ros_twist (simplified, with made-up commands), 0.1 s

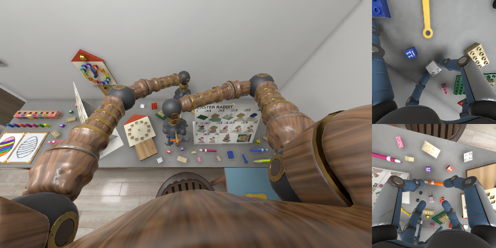R 417 -10 157, 0 0 -100, 69 72 0, 72, tips 0 -46 179, 46 0 179, 0 46 178, -46 0 179. L 746 -100 25, 0 5 -100, -100 7 0, 44, tips 0 32 179, 146 0 157, 0 -32 179, -146 0 157. Base. Camera 104 -13 855, 48 -9 -87, -18 -98 0

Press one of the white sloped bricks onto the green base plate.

right_twist: {linear: {x: 0.000, y: 0.000, z: 0.000}, angular: {x: 0.00, y: 0.00, z: 0.00}}
right_gripper: {position: 0.072}
right_thumb: {thumb_x: 0.000, thumb_y: 0.000, thumb_z: 0.000}
right_index: {index_x: 0.000, index_y: 0.000, index_z: 0.000}
right_middle: {middle_x: 0.000, middle_y: 0.000, middle_z: 0.000}
right_ring: {ring_x: 0.000, ring_y: 0.000, ring_z: 0.000}
left_twist: {linear: {x: 0.000, y: 0.000, z: 0.000}, angular: {x: 0.00, y: 0.00, z: 0.00}}
left_gripper: {position: 0.044}
left_thumb: {thumb_x: 0.000, thumb_y: 0.000, thumb_z: 0.000}
left_index: {index_x: 0.000, index_y: 0.000, index_z: 0.000}
left_middle: {middle_x: 0.000, middle_y: 0.000, middle_z: 0.000}
left_ring: {ring_x: 0.000, ring_y: 0.000, ring_z: 0.000}
cmd_vel: {linear: {x: 0.000, y: 0.000}, angular: {z: 0.00}}
